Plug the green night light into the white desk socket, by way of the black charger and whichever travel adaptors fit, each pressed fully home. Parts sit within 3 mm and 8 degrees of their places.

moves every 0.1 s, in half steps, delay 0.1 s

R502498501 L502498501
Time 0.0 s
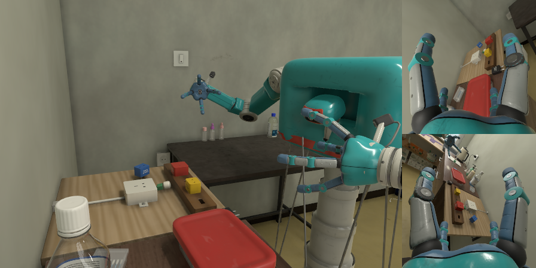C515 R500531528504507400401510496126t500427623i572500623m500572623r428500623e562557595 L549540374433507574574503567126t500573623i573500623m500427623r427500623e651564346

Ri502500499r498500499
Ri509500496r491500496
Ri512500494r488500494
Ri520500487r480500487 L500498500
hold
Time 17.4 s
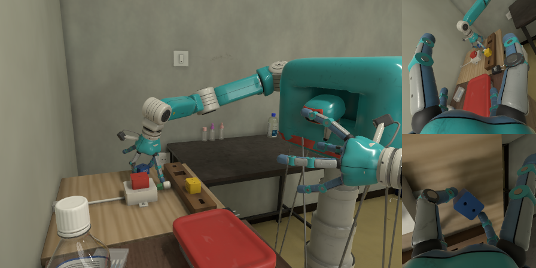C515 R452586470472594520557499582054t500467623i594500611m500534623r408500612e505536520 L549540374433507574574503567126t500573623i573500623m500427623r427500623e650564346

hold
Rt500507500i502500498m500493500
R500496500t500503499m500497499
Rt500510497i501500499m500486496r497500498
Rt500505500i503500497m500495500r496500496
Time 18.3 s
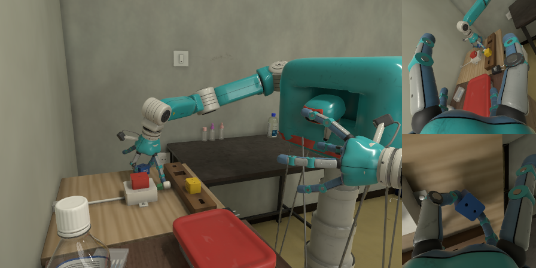C515 R452586470472594520557500582039t500474623i593500612m500526623r405500609e505536520 L549540374433507574574503567126t500573623i573500623m500427623r427500623e650564346

R502494501500498500500i496500503r505500504
R502488501500496500500t500524487i497500502m500467480r505500504
R501476496499490497500i498500501m500467481r506500504
R503462486499478497500r506500504
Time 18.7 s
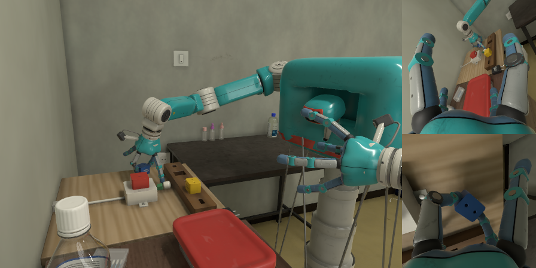C515 R452585470472594519555499583036t500476622i585500617m500525622r411500614e505535521 L549540374433507574574503567126t500573623i573500623m500427623r427500623e650564346

R506450472499466497500i501500499r506500504
R510442455499456497500r506500503
R512442438497448497500i503500498r506500503
R512448428499444497500r506500503
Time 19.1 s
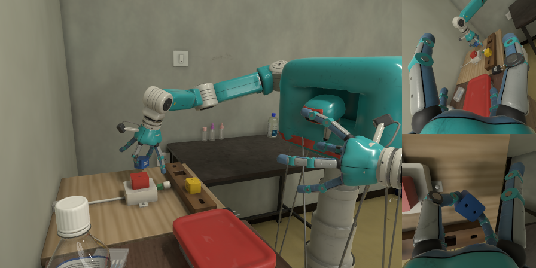C515 R453576463471595512535499594036t500476622i581500620m500525622r418500618e504531520 L549540374433507574574503567126t500573623i573500623m500427623r427500623e650564346

R513456426498448499500
R513464432497454501500r504500502
R510476444499460502500
R509486452499464504500
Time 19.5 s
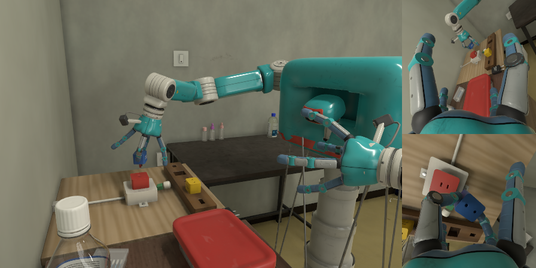C515 R455567448469595499497500600036t500476622i582500619m500525622r423500621e504525512 L549540374433507574574503567126t500573623i573500623m500427623r427500623e650564346

R508496462499470504500e506506483
R507504475499474504500
R506508485499478502500
R503506493499484502500
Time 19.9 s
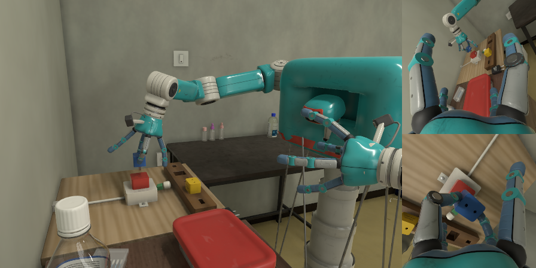C515 R457566439468594491473500596036t500476622i582500619m500525622r425500622e505525508 L549540374433507574574503567126t500573623i573500623m500427623r427500623e650564346

R501504496499492502500
hold
R502498501
R502498501500500500500
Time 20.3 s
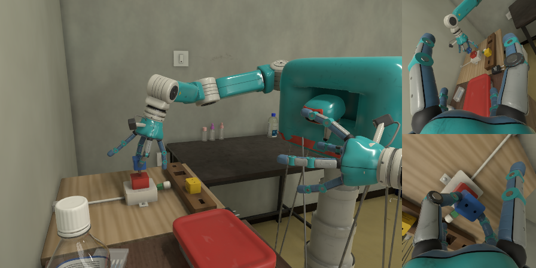C515 R457568437468594488466500594036t500476622i582500619m500525622r425500622e505526508 L549540374433507574574503567126t500573623i573500623m500427623r427500623e650564346

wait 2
R501498498
R501502498503500499500
R500504500
R500506500
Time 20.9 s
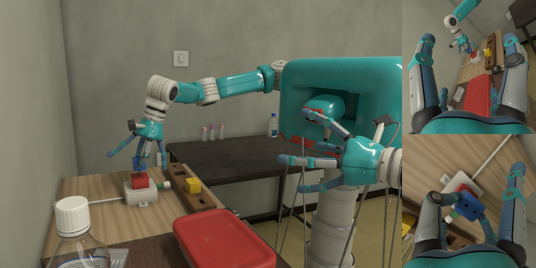C515 R456568437469594489466500594036t500476622i582500619m500525622r425500622e505525508 L549540374433507574574503567126t500573623i573500623m500427623r427500623e650564346

R502508501
R502506501
hold
hold
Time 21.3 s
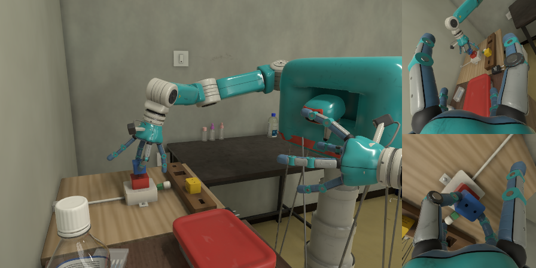C515 R456570437469594490466499594036t500476622i583500619m500525622r425500622e505526507 L549540374433507574574503567126t500573623i573500623m500427623r427500623e650564346

R502498501
R502500501499500502500
R502502501
R502506501
R502510501
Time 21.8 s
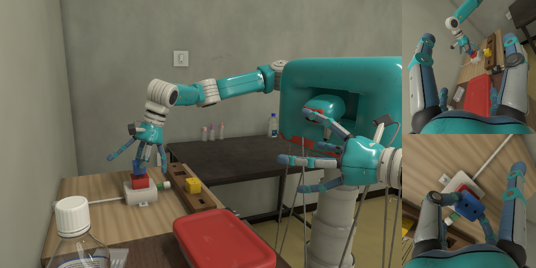C515 R456571437468594489466499594036t500476622i583500619m500525622r425500622e505527508 L549540374433507574574503567126t500573623i573500623m500427623r427500623e650564346

R501512503
R501514503
R502514501
R502516501
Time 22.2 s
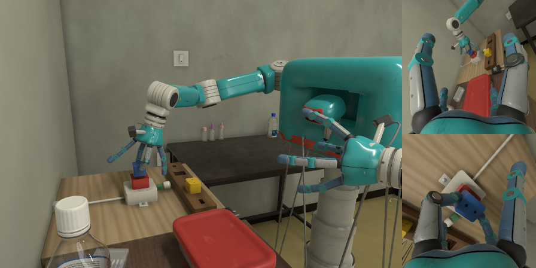C515 R456572437468594489466499594035t500476622i583500619m500525622r425500622e506527508 L549540374433507574574503567126t500573623i573500623m500427623r427500623e650564346

R501518503
R499522502
R499526502
R501528503501500498500
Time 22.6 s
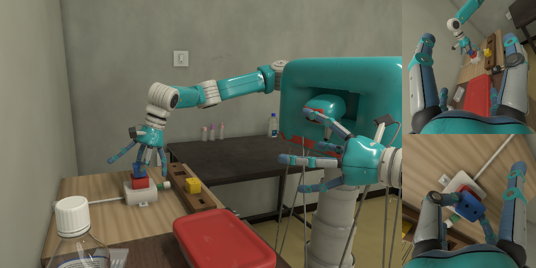C515 R456573437467594489466499594035t500476622i583500619m500525622r425500622e506528508 L549540374433507574574503567126t500573623i573500623m500427623r427500623e651564346

R501528503
R501530503
R501534503
R499500502501500498500
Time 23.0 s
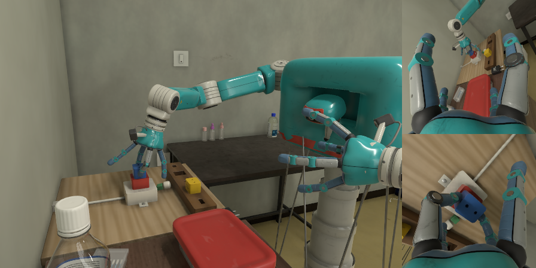C515 R456574437467594488466500594035t500477621i583500619m500525621r425500622e506529508 L550540375433507574574503567126t500573623i573500623m500427623r427500623e651564346

R499498502
hold
hold
hold
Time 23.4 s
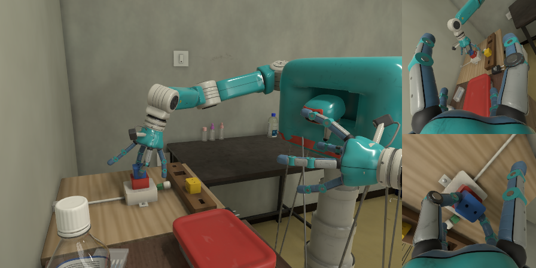C515 R456574437467594488466500594035t500476621i583500619m500525622r425500622e506528508 L549540374433507574574503567126t500573623i573500623m500427623r427500623e650564346

hold
R501496503501500498500
R501492503
hold
hold
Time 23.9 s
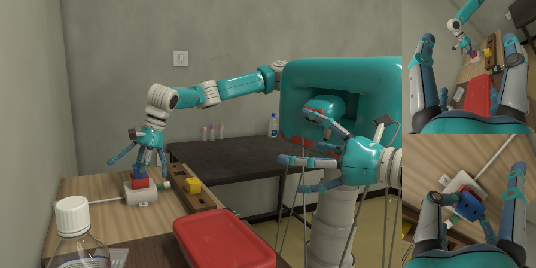C515 R456574437468594489466500594035t500476622i583500619m500525622r425500622e506528508 L549540374433507574574503567126t500573623i573500623m500427623r427500623e650564346

Rt500518492i501500499m500474487
Rt500507498m500490497
Rt500499500i501500500m500501500
Rt500498500m500502500
Rt500498499m500503499
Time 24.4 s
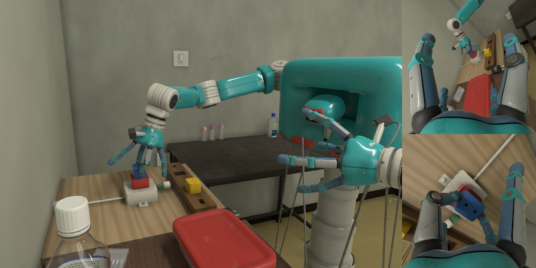C515 R456573437468594489466500594039t500474623i582500620m500526622r425500622e506528508 L549540374433507574574503567126t500573623i573500623m500427623r427500623e650564346

Rt500497499m500504499
Rt500494500i507500495m500506500r490500495
R502498501t500494501i509500494m500506501r486500492
Ri508500494r484500490
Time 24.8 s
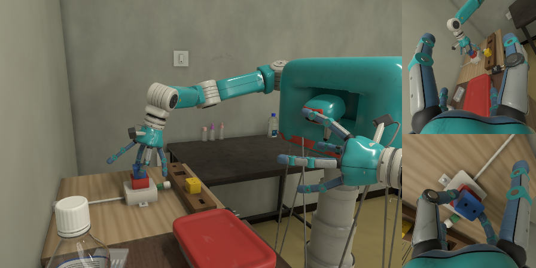C515 R456573437468594489466500594051t500468622i588500616m500532622r417500618e506528508 L549540374433507574574503567126t500573623i573500623m500427623r427500623e651564346

Rt500498501i508500494r489500492
Rr492500494
R502498501t500499500r495500496
R502500501i502500498
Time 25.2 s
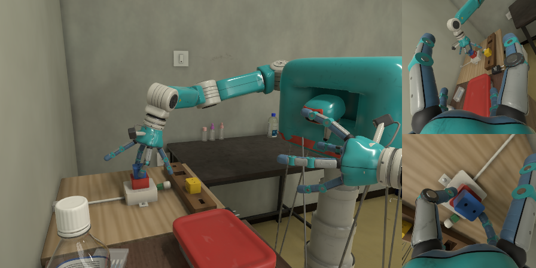C515 R456573437468594489466500594055t500466623i595500610m500534623r405500610e506528508 L549540374433507574574503567126t500573623i573500623m500427623r427500623e650564346

hold
R502496501
R504486501
R506474502t500503500m500498500
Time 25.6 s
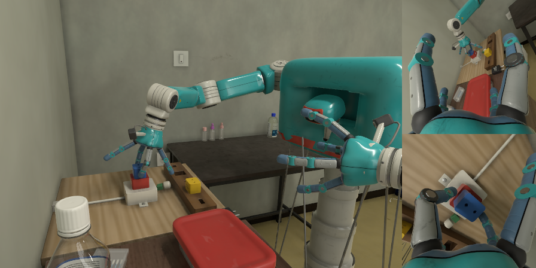C515 R457573437468594489466500594055t500465623i596500609m500534623r404500609e506528508 L549540374433507574574503567126t500573623i573500623m500427623r427500623e650564346

R507460503t500505499i499500501m500493499r501500500
R510450502t500502500i501500500m500498500r499500499
R518438498t500506498i499500501m500492498r501500500
R527430495t500499501i500500499m500502501r499500499
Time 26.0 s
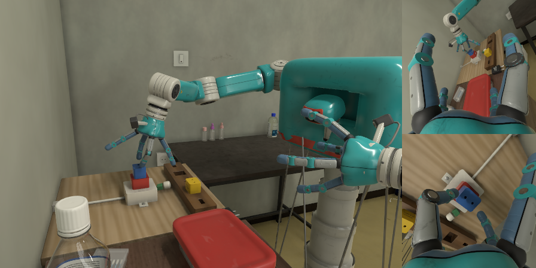C515 R459563437468594489466500594047t500470622i596500609m500530622r405500609e504523509 L549540374433507574574503567126t500573623i573500623m500427623r427500623e650564346

R544436486500498500500t500499501m500502501
R560446477i503500497
R571464471i502500498
R577478465i502500498e508502473
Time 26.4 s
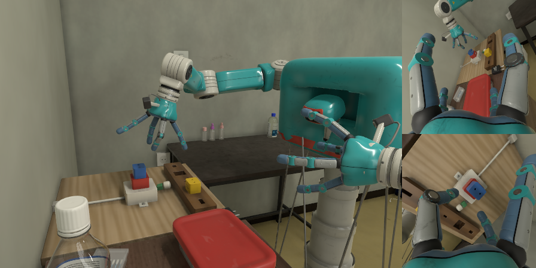C515 R468552434468594488465500594049t500469623i593500611m500531623r404500608e504519508 L549540374433507574574503567126t500573623i573500623m500427623r427500623e650564346

R580496464500498500500e510514472
R580506464i502500498
R578516463500498500500i502500498
R580522462i504500496
